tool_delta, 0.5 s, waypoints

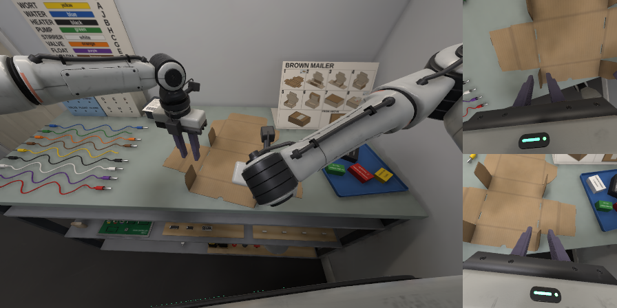R 91 405 264, 15 83 54, 97 0 -26, 42. L -135 393 349, 0 100 0, 97 0 -26, 34. Base. Head -6 48. Camera 515, 0 74 67, 100 0 0

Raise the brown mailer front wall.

R452499547500531500460 L500499500 B500500500
